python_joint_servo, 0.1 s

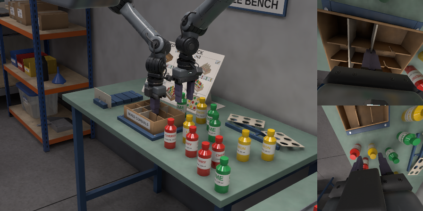R joints 83 31 -127 111 -53 -19 76, 344 -164 182, 0 1 -100, 100 0 0, 47. L joints 58 8 -114 76 -55 -24 -23, 350 25 61, 0 0 -100, 0 -100 0, 3. Torso joints 670. Base. Camera -601 -1205 704, 58 73 -37, 79 -61 3
right.servo_j([1.446, 0.538, -2.216, 1.936, -0.919, -0.340, 1.322])
right.gripper.move(0.047)
left.servo_j([1.019, 0.139, -1.992, 1.322, -0.953, -0.414, -0.405])
left.gripper.move(0.003)
torso.move(0.670)
base.move(0.000, 0.000, 0.000)

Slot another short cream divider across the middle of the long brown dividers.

left.servo_j([1.019, 0.139, -1.992, 1.323, -0.951, -0.415, -0.405])
left.gripper.move(0.016)
